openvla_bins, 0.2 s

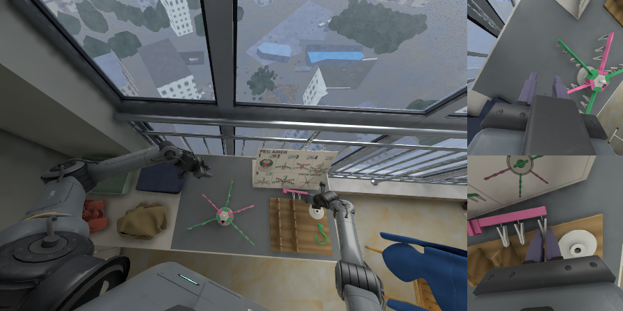R 445 270 934, -2 29 96, 99 15 -2, 10. L -136 92 849, 38 33 86, 32 83 -46, 35. Base. Head 22 67. Camera 1008, 0 -39 -92

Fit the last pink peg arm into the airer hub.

129 119 108 128 128 128 0 149 136 116 104 131 123 94 128 128 128 128 128
